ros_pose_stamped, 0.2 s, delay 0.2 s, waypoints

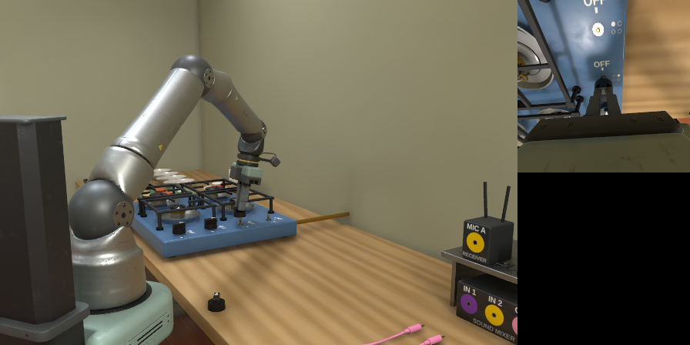R 626 -10 962, -16 13 -98, -63 -77 0, 11. Base. Camera -657 -598 1307, 91 38 -17, 38 -93 -1
pose: {position: {x: 0.6264, y: -0.0098, z: 0.9617}, orientation: {x: -0.936, y: 0.335, z: 0.099, w: 0.036}}
gripper: {position: 0.0106}
base: {forward: 0.0000, left: 0.0000, turn_left: 0.000}

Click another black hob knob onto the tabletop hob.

pose: {position: {x: 0.6267, y: -0.0104, z: 0.9588}, orientation: {x: -0.937, y: 0.334, z: 0.098, w: 0.036}}
gripper: {position: 0.0000}
base: {forward: 0.0000, left: 0.0000, turn_left: 0.001}
